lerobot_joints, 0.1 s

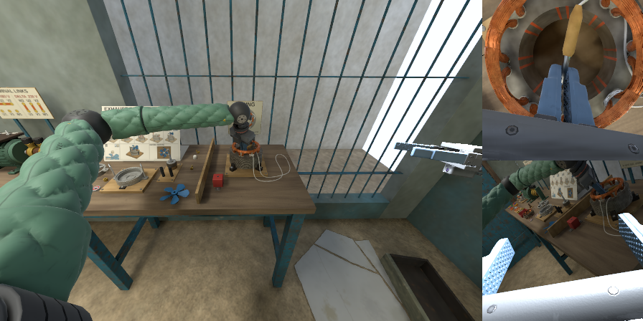R joints 27 39 7 126 -66 71 -9, 602 -254 303, 20 98 -7, 93 -21 -29, 110. L joints 97 50 -94 108 -102 80 36, 813 239 110, 33 0 -94, -36 -92 -13, 5. Torso joints 510. Camera 136 37 491, 80 26 -54, 31 -95 1
{"right_j1.pos": 27.5, "right_j2.pos": 39.3, "right_j3.pos": 7.5, "right_j4.pos": 125.8, "right_j5.pos": -65.8, "right_j6.pos": 71.1, "right_j7.pos": -8.6, "right_grip.pos": 100, "left_j1.pos": 97.2, "left_j2.pos": 49.9, "left_j3.pos": -94.0, "left_j4.pos": 107.6, "left_j5.pos": -102.0, "left_j6.pos": 80.2, "left_j7.pos": 36.3, "left_grip.pos": 5, "t1.pos": 509.7}

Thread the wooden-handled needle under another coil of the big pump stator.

{"right_j1.pos": 27.5, "right_j2.pos": 39.3, "right_j3.pos": 7.4, "right_j4.pos": 125.8, "right_j5.pos": -65.8, "right_j6.pos": 71.1, "right_j7.pos": -8.6, "right_grip.pos": 100, "left_j1.pos": 96.8, "left_j2.pos": 49.9, "left_j3.pos": -93.4, "left_j4.pos": 107.7, "left_j5.pos": -101.5, "left_j6.pos": 81.1, "left_j7.pos": 44.2, "left_grip.pos": 0, "t1.pos": 509.7}
